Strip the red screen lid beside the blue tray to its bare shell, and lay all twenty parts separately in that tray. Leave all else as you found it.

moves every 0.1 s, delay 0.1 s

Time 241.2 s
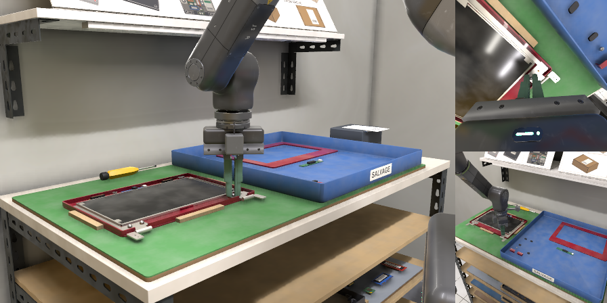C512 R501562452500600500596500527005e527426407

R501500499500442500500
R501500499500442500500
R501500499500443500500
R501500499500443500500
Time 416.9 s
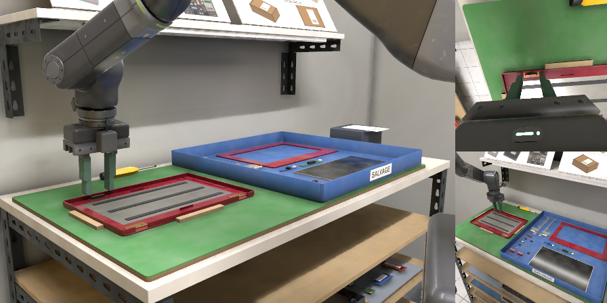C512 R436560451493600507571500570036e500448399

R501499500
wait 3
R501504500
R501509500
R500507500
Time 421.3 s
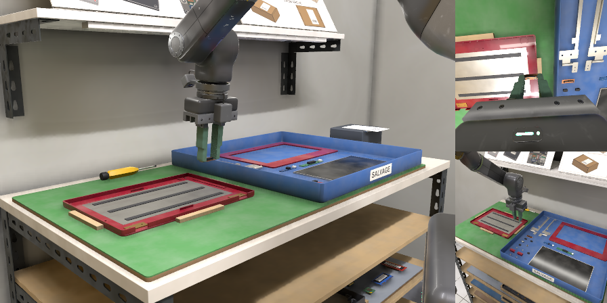C512 R493549479493599507571501571027e531429414

R546503525
R545507524
R542511523
R538514521
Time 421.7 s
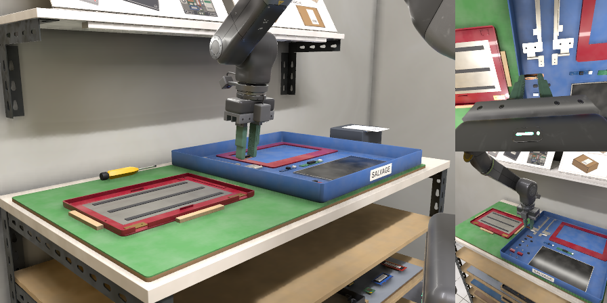C512 R513552490493600507571500570027e539430423

R531517517
R523518512
R513516507
R506512502
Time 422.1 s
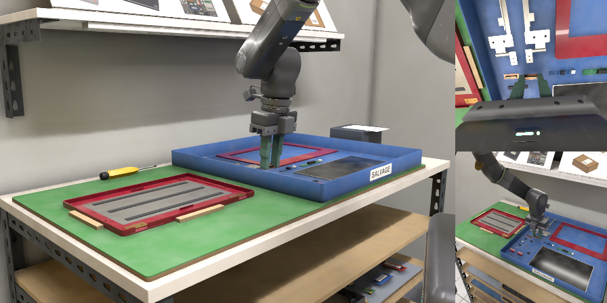C512 R523560496493600507571500570027e543435430

R501507499
R500502499500500500510
R500500499500500500508
hold
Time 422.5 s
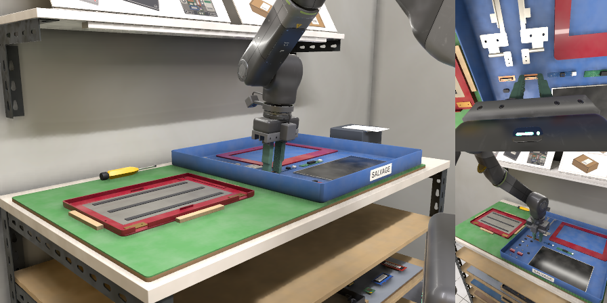C512 R524562496493600507571500570027e542436431

hold
hold
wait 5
R500499498
hold
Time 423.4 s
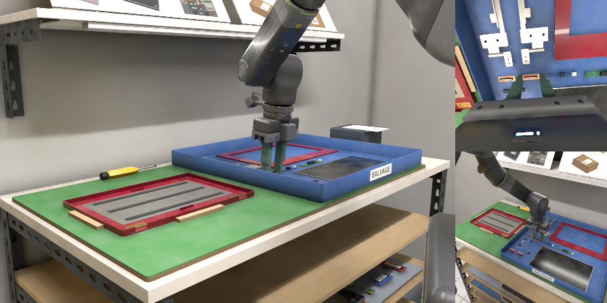C512 R523563496493600507571500570035e542436431

hold
hold
R501488499
R502475499500500500507
R506464498
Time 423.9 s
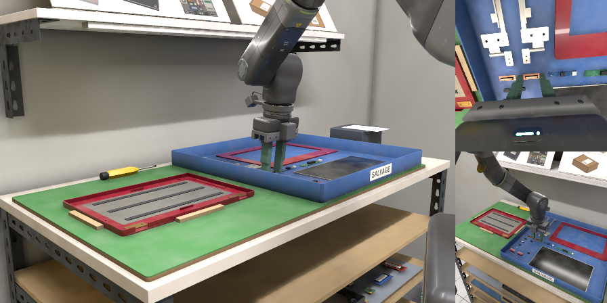C512 R524559496493600507571500570035e544433429

R513460498499500499522
R522462498498500498500
R528465497497500497516
R530467497497500497500
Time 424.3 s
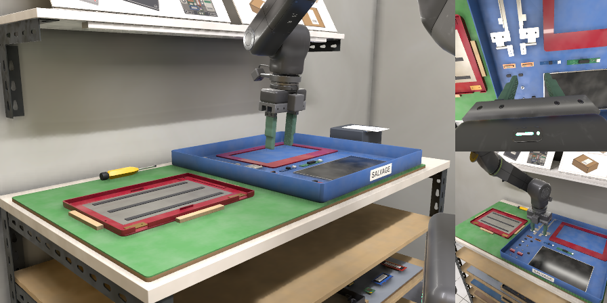C512 R531543496495600505571500570067e551424422

R530468497497500497507
R525474497497500497500
R518481498
R509490499499500499500
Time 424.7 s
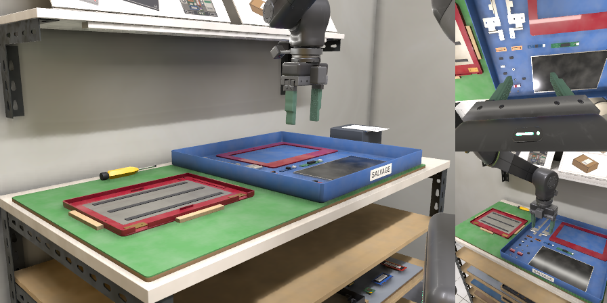C512 R542530495499600501571500571080e557419418

hold
R500500499500500499500
hold
hold
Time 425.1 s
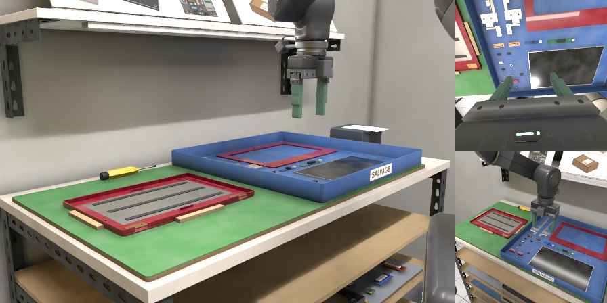C512 R544529495500600500571500571080e557419418

hold
hold
hold
hold
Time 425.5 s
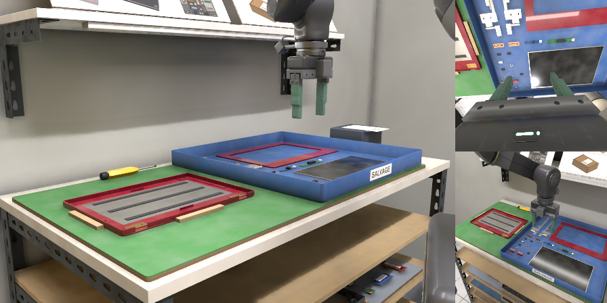C512 R544529495500600500571500570080e557419418

hold
hold
hold
hold
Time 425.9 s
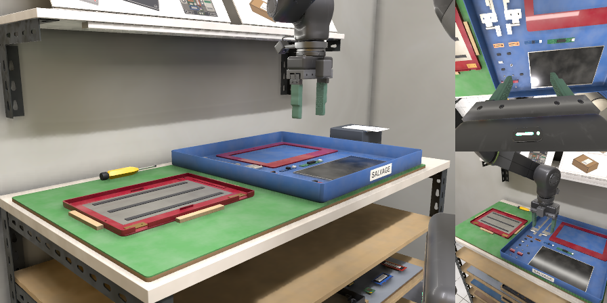C512 R544529495500600500571500570080e557419418

done
